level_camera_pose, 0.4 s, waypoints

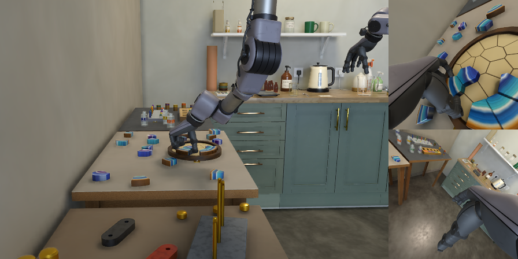R 662 73 1550, 0 100 0, -30 0 95, 96, tips 15 -12 123, 26 105 124, 5 106 125, -16 106 122, -40 102 103. L -40 363 1327, 0 100 0, 84 0 -54, 30, tips 16 -15 109, 24 -76 110, 5 -45 63, -12 -43 56, -28 -40 51. Base. Camera 375, 0 20 98, 100 0 0
R665518638500600500470500595096t500500500i500500500m500500500r500500500l500500500 L490591582500600500584500446030t500500500i500500500m500500500r500500500l500500500 B500500500

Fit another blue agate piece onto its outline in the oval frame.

L489587581500600500583500444029t500499499i500500499m500502511r500503510l501503509
